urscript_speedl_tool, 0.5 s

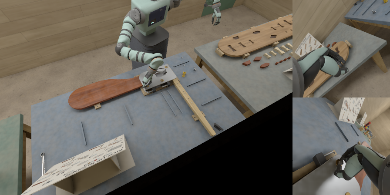R -12 798 582, 0 100 0, -75 0 -66, 8, tips 13 25 90, 15 52 91, 5 38 52. L 572 695 1165, 0 100 0, -46 0 89, 12, tips 13 -27 104, 18 -52 105, 3 -52 105. Base. Camera 845, -2 85 52, 100 3 0

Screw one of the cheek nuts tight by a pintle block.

speedl(in_tool([-0.030, 0.010, -0.003, 0.00, 0.00, 0.00]), a=5) # right
rq_move(227) # right
set_thumb([0.002, 0.001, 0.000]) # right
set_index([-0.002, 0.003, 0.001]) # right
set_middle([0.000, -0.002, 0.014]) # right
speedl(in_tool([0.000, 0.000, 0.000, 0.00, 0.00, 0.00]), a=5) # left
rq_move(214) # left
set_thumb([0.000, 0.000, 0.000]) # left
set_index([0.000, 0.000, 0.000]) # left
set_middle([0.000, 0.000, 0.000]) # left
set_base([0.000, 0.000, 0.000])
